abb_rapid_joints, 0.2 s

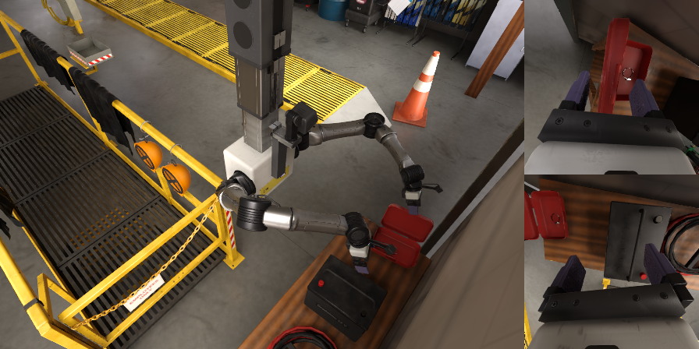R joints 137 22 -133 88 -57 54 28, 615 -125 333, 40 14 -91, 34 -94 0, 94. L joints 99 55 -101 90 -94 59 50, 643 342 163, 46 -15 -87, 17 -95 25, 64. Torso joints 379. Base. Camera 689 -739 1363, -44 48 -76, 74 67 -1
T_ROB_R: MoveAbsJ [137.2,22.2,-132.7,87.7,-56.7,54.2,28.2], vmax, fine, tool0;
T_ROB_R: g_MoveTo 94.0;
T_ROB_L: MoveAbsJ [99.2,55.2,-100.7,89.9,-93.9,59.2,50.1], vmax, fine, tool0;
T_ROB_L: g_MoveTo 63.9;
Set_torso [378.6];
Set_base [0.0,0.0,0.0];

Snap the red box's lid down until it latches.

T_ROB_L: MoveAbsJ [97.1,54.7,-102.3,89.6,-94.6,55.8,51.3], vmax, fine, tool0;
Set_base [-0.1,0.1,0.0];
